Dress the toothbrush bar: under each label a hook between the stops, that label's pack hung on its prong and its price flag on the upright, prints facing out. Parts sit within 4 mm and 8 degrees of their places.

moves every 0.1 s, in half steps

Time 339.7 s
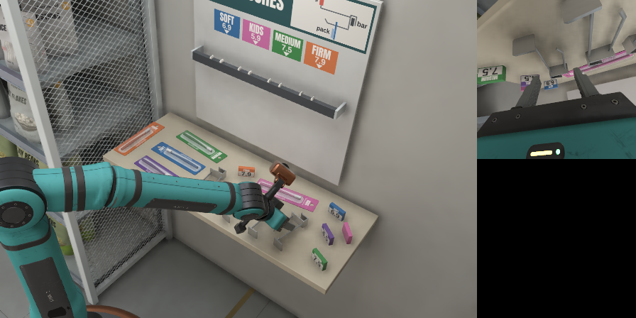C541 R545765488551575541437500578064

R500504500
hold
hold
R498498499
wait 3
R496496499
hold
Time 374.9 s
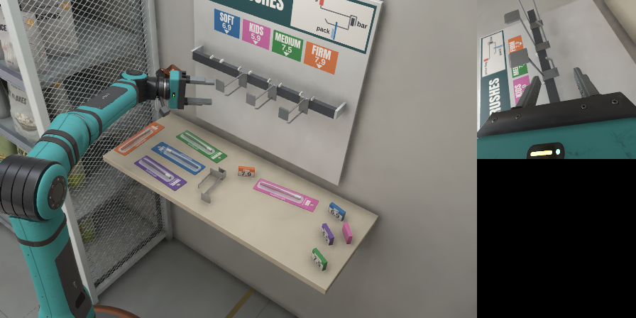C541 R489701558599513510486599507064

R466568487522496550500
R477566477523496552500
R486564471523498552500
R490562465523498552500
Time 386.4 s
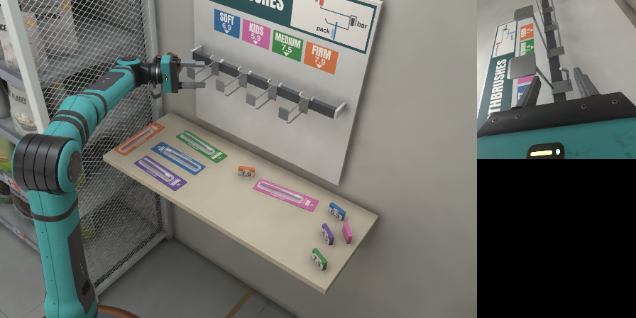C541 R483694574600499499501600502064

R443502498
R427510497502500501510
R418538489503500509500
R423570475507502519500
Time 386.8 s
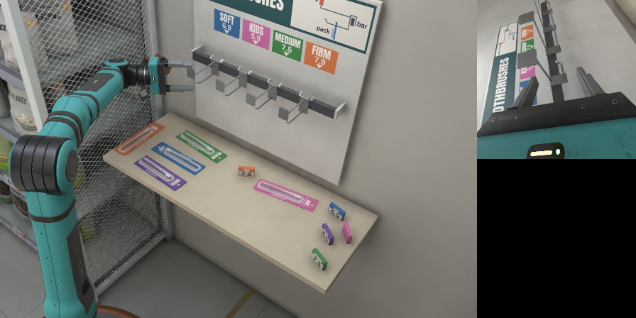C541 R472697573600501499499600503074

R444596446512504529500
R473606417516508537500
R507600392518512541500
R533588375519514544500
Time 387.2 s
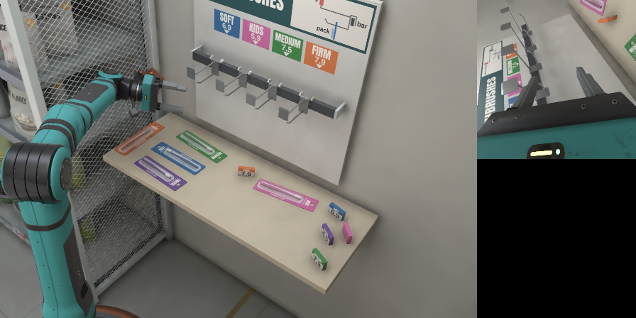C541 R468713561598519496482598510074

R554572368519514544500
R567562367520514542500
R576552368521516540500
R579546370522516539500
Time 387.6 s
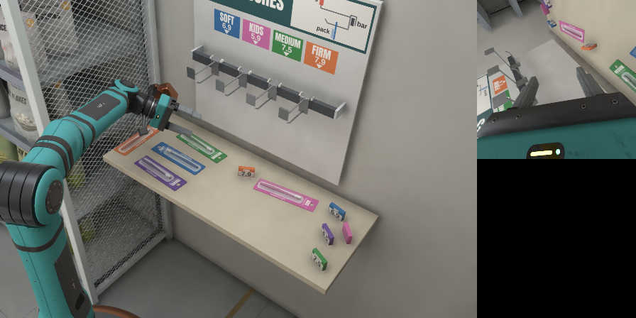C541 R479723542591540492462590522074

R584542373522518539500
R586540375522518536500
R591536378523518534500
R594534380523520534500
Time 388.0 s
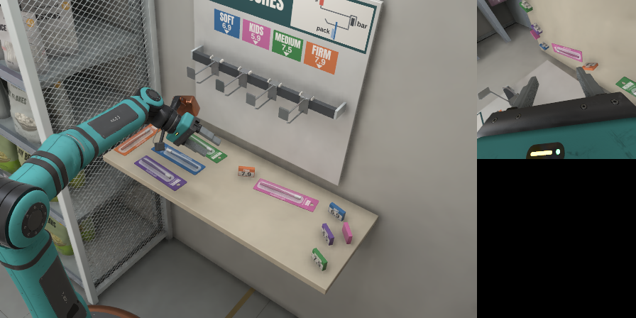C541 R493729523581558490448578536074

R598532382524520533500
R600530386527522532500
R603530388526522529500
R605528392526522529500
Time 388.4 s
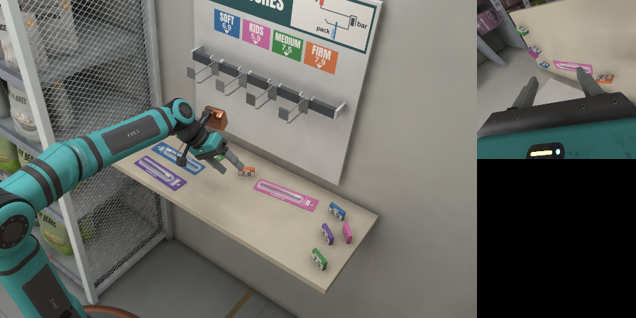C541 R509735506568573490441562551074

R607528393526522529500
R609530397527522528500
R611530398528522526500
R612532399527522525500
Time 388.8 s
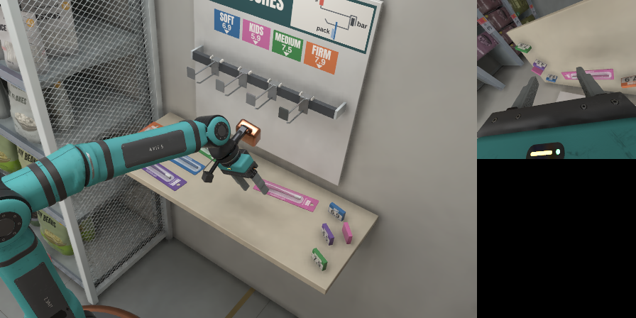C541 R526740491554584494439544566074

R611532401528522523500
R613534402528522523500
R612536404529522522500
R612538404529522522500
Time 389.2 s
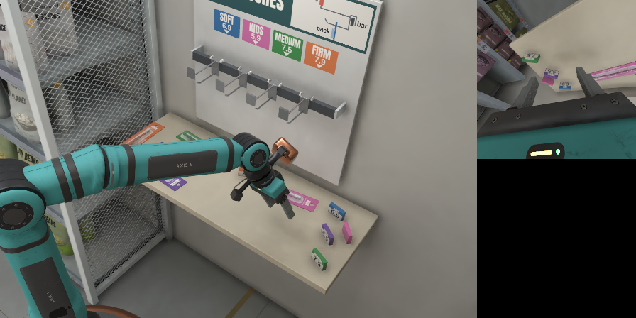C541 R543745477543590501443526578074

R611542406529520522500
R609546409530520520500
R602552419527518518500
R590556430524514514500
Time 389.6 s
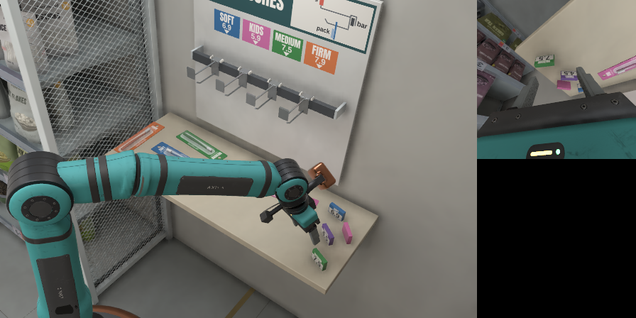C541 R560753464533594512450507586074

R568560452518510509500
R549560470511506505500
R527550489
R513540499
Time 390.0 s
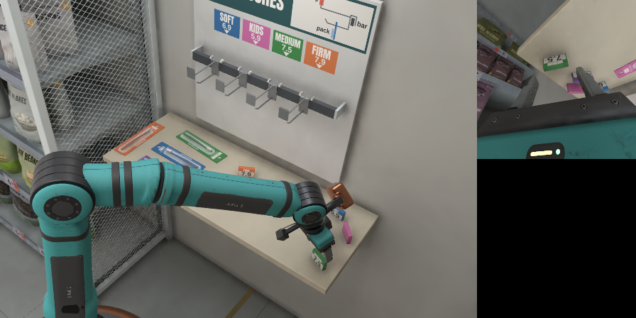C541 R568762459530594517452499588074

R503522502
hold
hold
hold
hold
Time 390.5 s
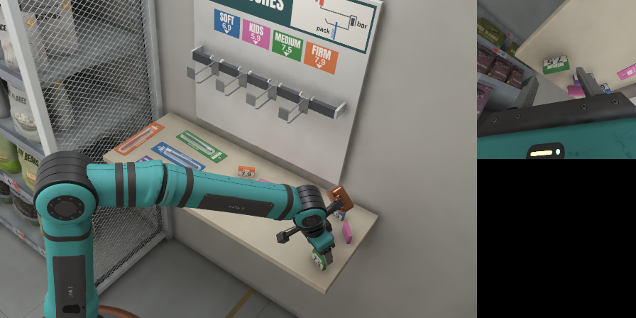C541 R568764459530594517453500588074

hold
hold
R496498502
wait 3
R499498502
hold
hold
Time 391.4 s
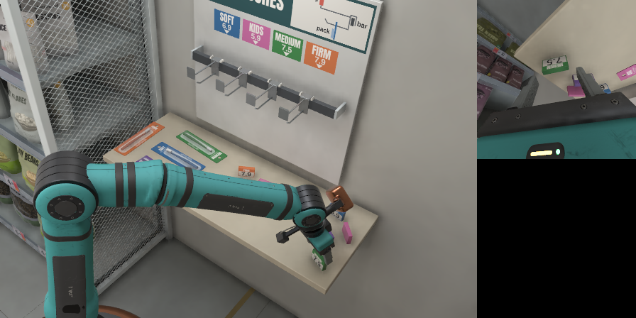C541 R568764460530594517453500588074

R500510500
R502524501499502502500
R503538502
R507546504
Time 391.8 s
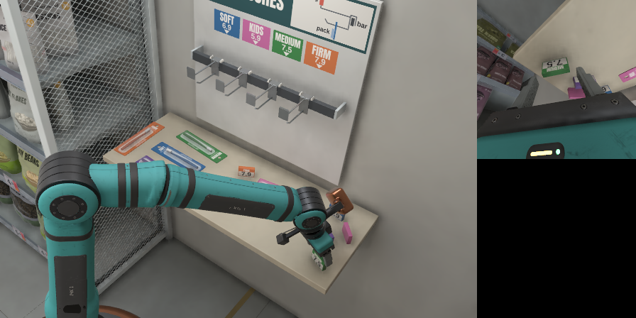C541 R569767460530594516453500588074

R505540503
R503532502
R502518501
hold
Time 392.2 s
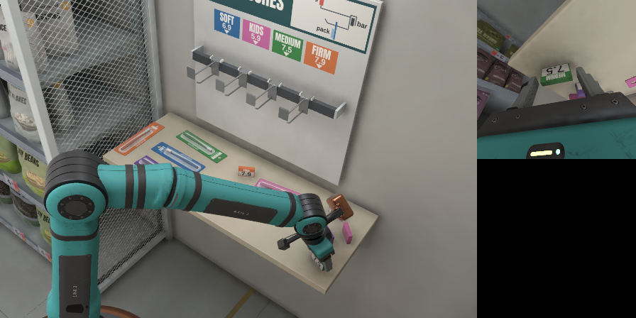C541 R570773460529594516453500588074

hold
R497498501500500500478
R497498501
hold
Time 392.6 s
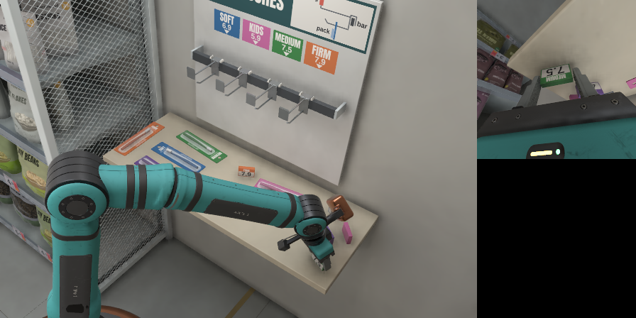C541 R570774460529594516453500588056

hold
hold
R497498501500500500496
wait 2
R497482501
R497466501
R497440501
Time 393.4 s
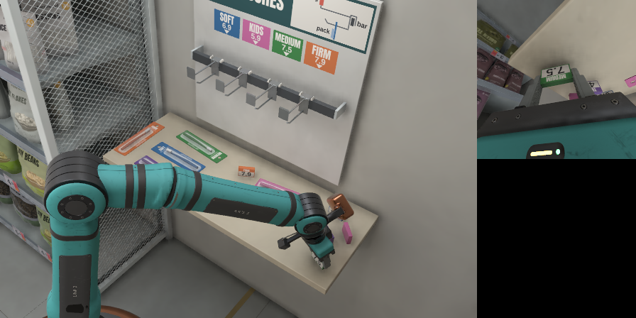C541 R570771460529594516453499588055

R495420504
R483396515500496500500
R469380525501494498500
R454368537501490498500
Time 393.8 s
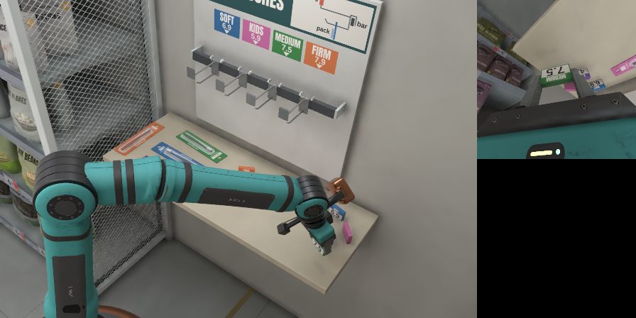C541 R567757462529594517452499588055

R445364543503490499500
R441360549503488499500
R437362552503488499500
R433362554503488499500
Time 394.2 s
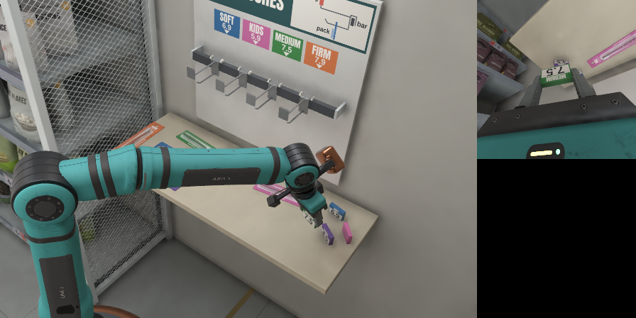C541 R559736470529594519447499585055

R430366554503488499500
R428368558503486499500
R426370561502486501500
R422374566502484501500
